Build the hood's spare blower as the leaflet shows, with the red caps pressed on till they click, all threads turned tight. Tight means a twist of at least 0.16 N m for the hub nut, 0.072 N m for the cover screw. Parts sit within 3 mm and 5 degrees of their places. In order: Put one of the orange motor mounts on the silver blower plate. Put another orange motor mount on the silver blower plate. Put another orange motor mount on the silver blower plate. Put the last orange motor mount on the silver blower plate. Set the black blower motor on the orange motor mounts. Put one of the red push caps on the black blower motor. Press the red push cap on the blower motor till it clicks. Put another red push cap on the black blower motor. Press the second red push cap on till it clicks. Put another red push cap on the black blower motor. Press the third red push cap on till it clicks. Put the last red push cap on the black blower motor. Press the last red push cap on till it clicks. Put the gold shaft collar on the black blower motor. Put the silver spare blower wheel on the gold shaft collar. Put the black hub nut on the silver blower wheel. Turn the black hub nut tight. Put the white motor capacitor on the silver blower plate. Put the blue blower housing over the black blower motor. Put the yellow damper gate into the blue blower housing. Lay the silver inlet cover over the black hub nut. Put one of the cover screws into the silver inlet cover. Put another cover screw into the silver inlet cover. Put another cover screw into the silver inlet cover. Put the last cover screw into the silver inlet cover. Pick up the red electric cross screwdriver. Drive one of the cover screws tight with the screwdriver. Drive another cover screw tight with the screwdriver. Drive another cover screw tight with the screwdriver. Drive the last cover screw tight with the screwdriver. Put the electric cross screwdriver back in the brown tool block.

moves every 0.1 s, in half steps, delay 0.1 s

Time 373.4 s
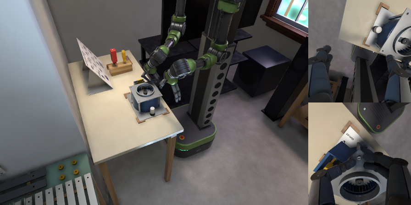C545 R495735536504600498596496472014t500484629i512515630m488515630e545669611 L524707477500600501435500576126t500575646i512426646m488426647e597669522

R500476502 L509502481500492500500
R501458504500500498500 L520500457500484500500
R498444512 L530500435500478500500
R485440538500504500500 L536500421500472500500
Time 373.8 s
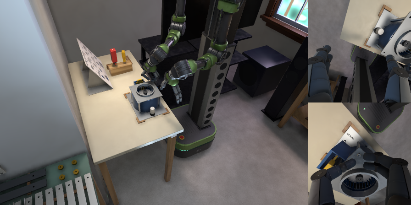C545 R495731536504600498596495472014t500484629i512515630m488515630e545669611 L525707473500600501431499572126t500575646i512426646m488426647e596669521

R471442567500508500500 L537500416498470500500
R457448597500514502500 L531500431498474500500
R447454618502516502500 L526500450498480500500
R443456629502518502500
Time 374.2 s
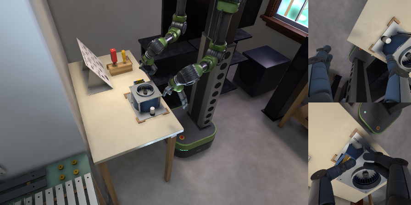C545 R490722546504600497594495468014t500484629i512515630m488515630e547669616 L531707461499600501421499561126t500575646i512426646m488426647e594670519

R441456633502518502500 L509500489
R441458633502518502500
R441460633502518502500
R439466633502518502500
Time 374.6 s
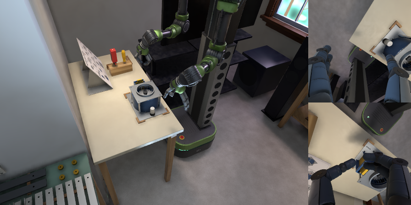C545 R481714567503600498591496458014t500484629i512515630m488515630e552669623 L532707458499600500419499558126t500575646i512426646m488426647e593670518

R440476635502518502500
R440494635503518504500
R440514635503518504500
R439536633503518504500
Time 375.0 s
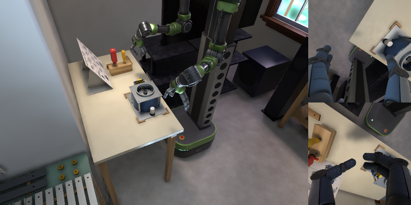C545 R471711588503600498586497450014t500484629i512515630m488515630e557669625 L532707458500600500419499559126t500575646i512426646m488426647e593670518

R441554629502516502500
R444570623502516502500
R445580616502516502500
R447588614503516504500
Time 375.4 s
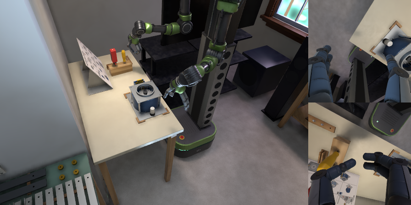C545 R462719607502600498581497442014t500484629i512515630m488515630e558669622 L532707458499600500419499559126t500575646i512426646m488426647e593670518

R449590612503516504500
R449592612503514504500
R449592612503514504500
R449592612502514502500
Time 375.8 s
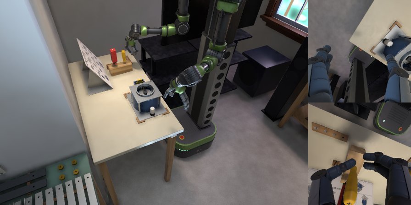C545 R453732625501600499576498435014t500484629i512515630m488515630e553669620 L532707458499600500419499559126t500575646i512426646m488426647e593670518

R448592610502516502500
R453594599502514502500
R461592584502512502500
R473580556
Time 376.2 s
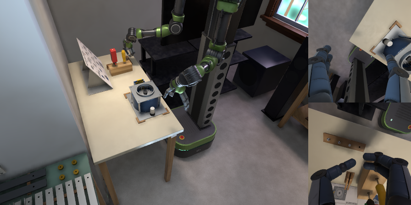C545 R445746642501600499571499430014t500484629i512515630m488515630e542669620 L532707458500600500419499559126t500575646i512426646m488426647e593670518

R486564532
R496540513500502502500 L502502500
hold
hold
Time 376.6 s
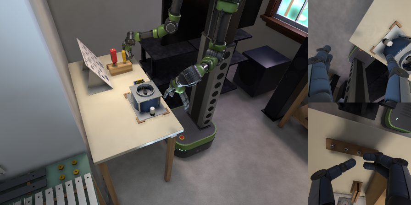C545 R443756647500600500569499428014t500484629i512515630m488515630e534668622 L532707458500600500419500559126t500575646i512426646m488426647e593670518

hold
R500502500
hold
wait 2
R500512500498500498500
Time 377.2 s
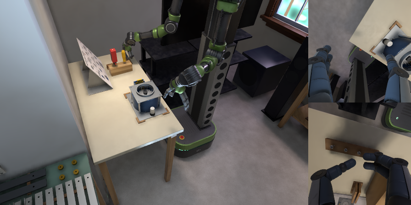C545 R442756647500600500569500428014t500484629i512515630m488515630e533668622 L532707458500600500419500559126t500575646i512426646m488426647e593670518

R500524500495498495500
R498534500493498495500
R498538502495500495500
R500534502
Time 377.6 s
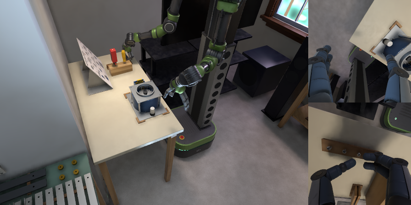C545 R442760647502600497570497428014t500484629i512515630m488515630e531668622 L532707458500600500419499559126t500575646i512426646m488426647e593670518

R502530500498500498500
R502520500
hold
hold
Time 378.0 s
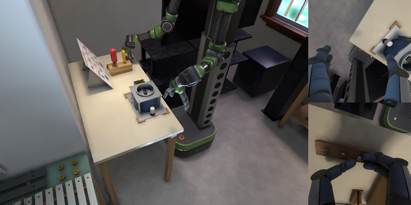C545 R442764647503600496570495428014t500484629i512515630m488515630e527667623 L532707458500600500419500559126t500575646i512426646m488426647e593670518

R502504500
Rt500499501
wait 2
Rt500504501i500496500m500496500
hold
Rt500504501i500496501m500496501
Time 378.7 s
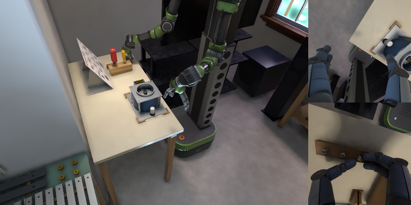C545 R442764647503600496570495428013t500485629i512515630m488514630e527667623 L532707458500600500419499559126t500575646i512426646m488426647e593670518

Rt500504500i500496500m500496500
Rt500504500i500495500m500495500
Rt500504501i500495500m500495500
Rt500499501i500501500m500495500
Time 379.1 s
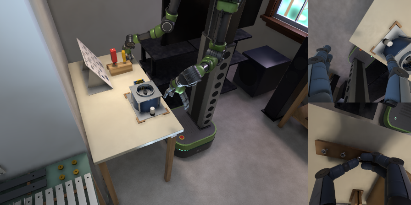C545 R442764647503600496570495428002t500490629i512510631m488509630e527667623 L532707458500600500419500559126t500575646i512426646m488426647e593670518

Rt500500499i500499499m500501500
Rt500500499
hold
Rt500501500i500497499m500500499
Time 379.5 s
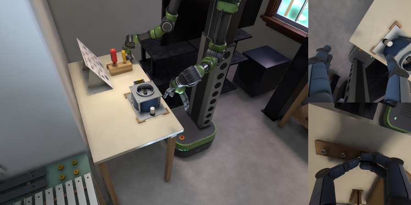C545 R442764647503600496570495428001t500490629i512510631m488507630e527667623 L532707458500600500419499559126t500575646i512426646m488426647e593670518

R502504500m500499500
Ri500498499
hold
R502506500
hold
R502504500
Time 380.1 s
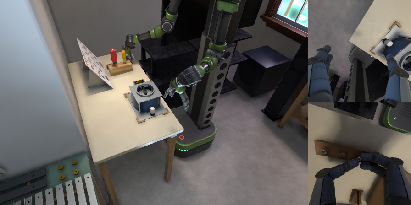C545 R442764647503600496570495428001t500491629i512510631m488507630e527667623 L532707458500600500419499559126t500575646i512426646m488426647e593670518

R502500500
R502498500
R502494500
R502492500
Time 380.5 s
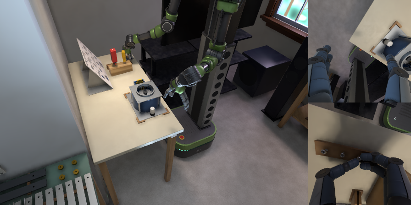C545 R442764647503600496570495428001t500490629i512510631m488507630e527667623 L532707458500600500419500559126t500575646i512426646m488426647e593670518

hold
hold
hold
hold
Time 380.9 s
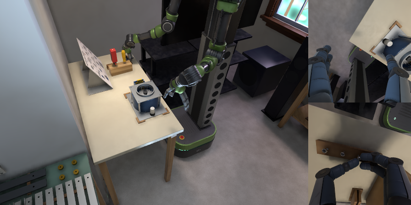C545 R442763647503600496569495428001t500490629i512510631m488507630e528667623 L532707458500600500419500559126t500575646i512426646m488426647e593670518

R500490502
R500478502
R502462502
R502448500
R503434496
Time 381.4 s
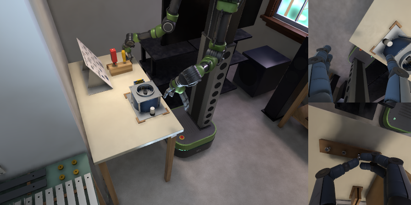C545 R442760647503600496569495428001t500490629i512510631m488507630e530668623 L532707458500600500419500559126t500575646i512426646m488426647e593670518

R504420487500498500500
R506404473500496500500
R511388460500494500500
R513376450500492500500
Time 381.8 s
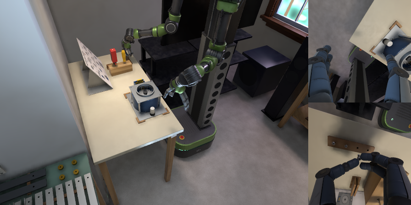C545 R442748646503600496570495429001t500490629i512510631m488507630e535669622 L532707458500600500419500559126t500575646i512426646m488426647e593670518

R515370444500490500500
R516370437500490498500
R517374429500488498500
R519386417500488498500
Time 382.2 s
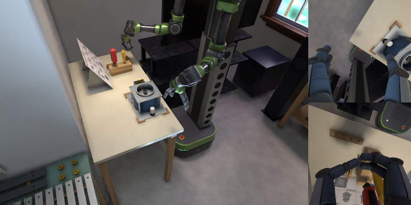C545 R444728637503600497573496432001t500490629i512510631m488507630e542669620 L532707458500600500419500559126t500575646i512426646m488426647e593670518

R523400404500484498500
R527420387500482498500
R530440375500480500500
R530462367500480500500
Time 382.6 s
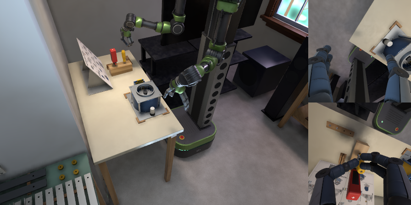C545 R447711623504600498578496438001t500490629i512510631m488507630e544669619 L532707458500600500419500559126t500575646i512426646m488426647e593670518

R532480361500478498500
R531492359500478498500
R531498357500478498500
R531502359500478498500
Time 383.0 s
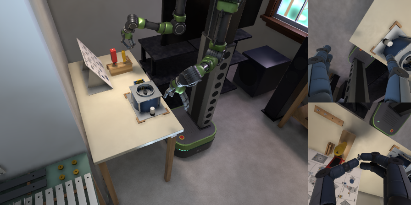C545 R452706602504600499585496447001t500490629i512510631m488507630e545669618 L532707458500600500419500559126t500575646i512426646m488426647e593670518

R531502357500478498500
R531500359498478498500
R533500356498478500500
R533500358498478500500
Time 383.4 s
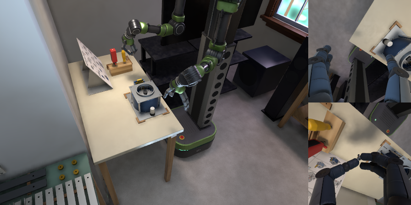C545 R457706579505600500591496458001t500490629i512510631m488507630e542669615 L532707458500600500419500559126t500575646i512426646m488426647e593670518

R533502358500478500500
R531502357500478498500
R533502356500478498500
R531500357500478498500
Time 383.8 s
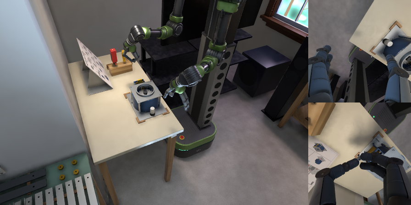C545 R461706556505600501595496469001t500490629i512510631m488507630e537668608 L532707458500600500419500559126t500575646i512426646m488426647e593670518

R531500359498478498500
R531500359498478498500
R533500358498478498500
R533504358500476498500
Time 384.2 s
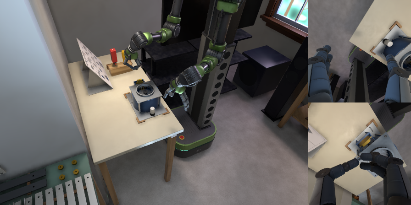C545 R466706534506600502598495481001t500490629i512510631m488507630e532665597 L532707458500600500419500559126t500575646i512426646m488426647e593670518

R532510361500478498500
R530524363500478498500
R528542367498480498500
R528562375498480498500
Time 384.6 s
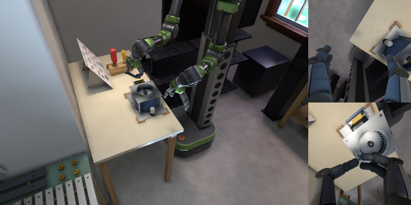C545 R471707511507600503600494493001t500490629i512510631m488507630e528660583 L532707458500600500419499559126t500575646i512426646m488426647e593670518

R527578385498482498500
R521588404498484500500
R518590425498488500500
R512578454498492500500
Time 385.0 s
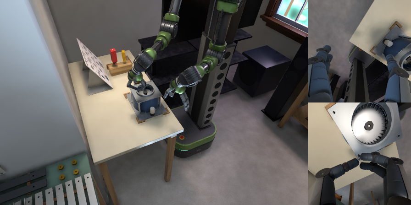C545 R475718492507600504600493503001t500490629i512510631m488507630e525651568 L532707458500600500419499559126t500575646i512426646m488426647e593670518

R507562477
R503538494
hold
hold
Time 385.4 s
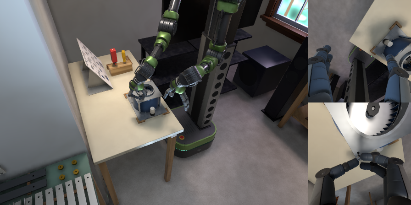C545 R476729486507600504600493506001t500490629i512510631m488507630e523643559 L532707458500600500419499559126t500575646i512426646m488426647e593670518

hold
hold
R500506500
R500510500502500500500
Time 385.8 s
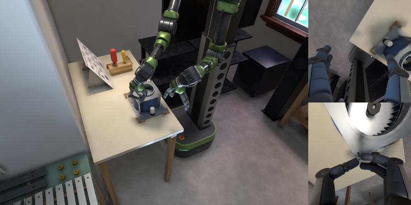C545 R477730486507600504600493507001t500490629i512510631m488507630e523643559 L532707458500600500419499559126t500575646i512426646m488426647e593670518

R500510500
hold
hold
hold
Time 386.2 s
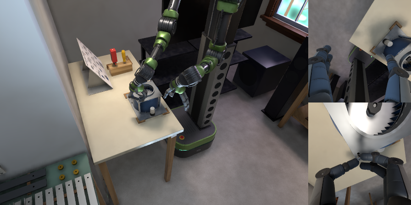C545 R476731485507600505599492507001t500490629i512510631m488507630e522641557 L532707458500600500419499559126t500575646i512426646m488426647e593670518

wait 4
R500506502
R500510502
R500512500500500498500
R500512500
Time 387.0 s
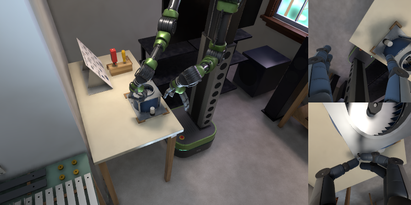C545 R476732485507600505599492507001t500490629i512510631m488507630e522640557 L532707458500600500419499559126t500575646i512426646m488426647e593670518

R500512500
R502512502
R502510502
R502508502
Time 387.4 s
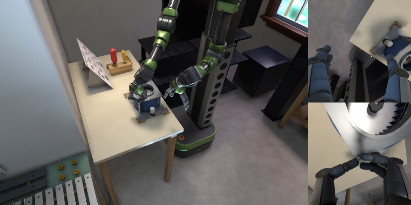C545 R476733485508600505599491507001t500490629i512510631m488507630e520637554 L532707458500600500419499559126t500575646i512426646m488426647e593670518

R502508502
R502508502
R500508502
R501508504
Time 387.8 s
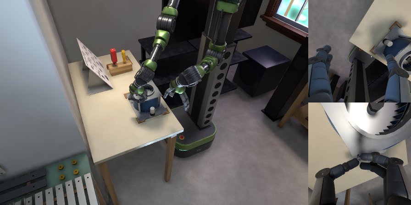C545 R477735485508600505599491507001t500490629i512510631m488507630e520635553 L532707458500600500419499559126t500575646i512426646m488426647e593670518

hold
hold
R500502502
hold
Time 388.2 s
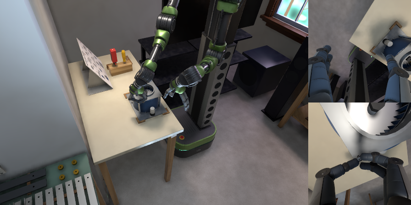C545 R477735485508600505599491507001t500490629i512510631m488507630e519634552 L532707458500600500419499559126t500575646i512426646m488426647e593670518

hold
hold
hold
Ri500499500
